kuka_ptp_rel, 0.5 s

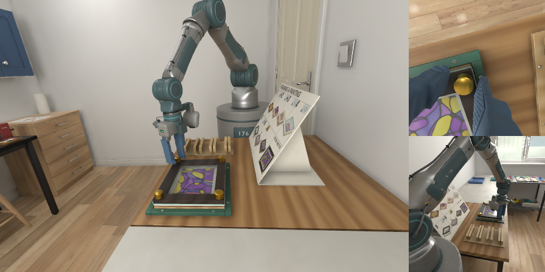R joints 29 46 93 0 46 -88, 536 -282 52, -7 4 -100, -85 51 8, 38. Torso joints 154. Base. Camera 1190 -93 352, -94 -13 -32, -11 99 -8

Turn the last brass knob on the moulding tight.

PTP_REL {A1 -0.41, A2 -0.34, A3 0.91, A4 -6.15, A5 -3.74, A6 -57.21}
